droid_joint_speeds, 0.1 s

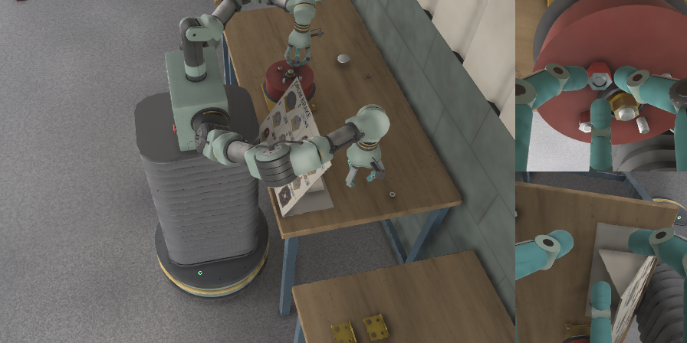R joints 153 53 -145 90 -94 112 5, 443 -429 323, 1 1 -100, -93 36 0, 50, tips 0 -33 147, 28 16 147, -28 17 146. L joints 101 56 -95 106 -112 112 -34, 450 289 159, -9 -10 -99, 67 -74 1, 24, tips 0 21 147, 18 -10 146, -17 -10 146. Torso joints 336. Base. Camera -30 -1243 1518, 12 59 -80, 98 -20 0

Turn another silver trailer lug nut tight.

[0.00, 0.00, 0.00, 0.00, 0.00, 0.00, 0.00, 0.65, 0.000, 0.000, 0.000, 0.000, 0.000, 0.000, 0.000, 0.000, 0.000, -0.18, 0.02, 0.25, 0.01, -0.12, 0.12, 2.01, 0.83, 0.000, 0.000, 0.000, 0.000, 0.000, 0.000, 0.000, 0.000, 0.000, 0.000, 0.000, 0.000, 0.00]
